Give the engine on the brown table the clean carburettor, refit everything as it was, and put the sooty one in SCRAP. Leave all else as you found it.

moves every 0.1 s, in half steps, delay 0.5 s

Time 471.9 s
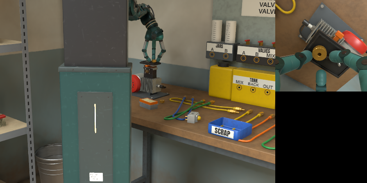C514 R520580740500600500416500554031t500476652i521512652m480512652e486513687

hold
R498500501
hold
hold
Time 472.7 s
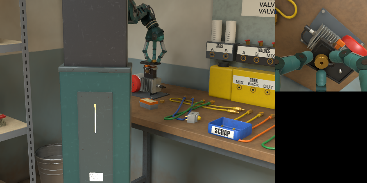C514 R520580736500600500416500554031t500476652i521512652m480512652e486518682

R524500477
R520500463
R511502459i493496499
R499500466i491495498
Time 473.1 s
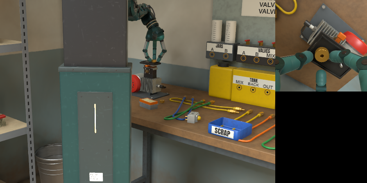C514 R521580740500600500416500554031t500476652i521512652m480512652e486514686

R480500477
R468502488i499499499
R461502500i501501500
R460502507m504498499
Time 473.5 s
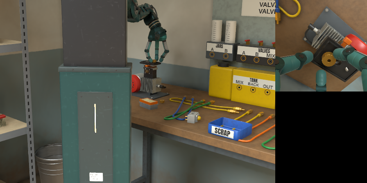C514 R523580737500600500416500554036t500476652i527516654m480512652e488516684

R471500517m506496499
R487498526
R503500533m501499500
R514500536
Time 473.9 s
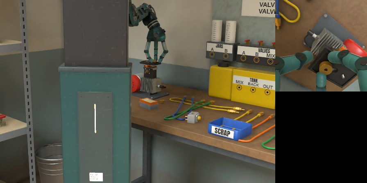C514 R521580732500600501416500554034t500476652i519511652m474515653e485522678

R523500533t500505499
R526500522t500507498
R529500502t500506498
R530498485t500501500m499500500
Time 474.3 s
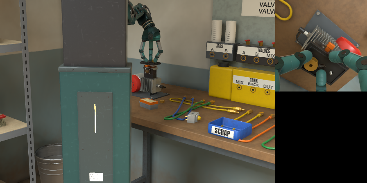C514 R516580735500600500416500554033t500473653i520512652m480512653e483520681

R523498473
R519500461
R509502460t500499500i493496498
R495500468i492495498
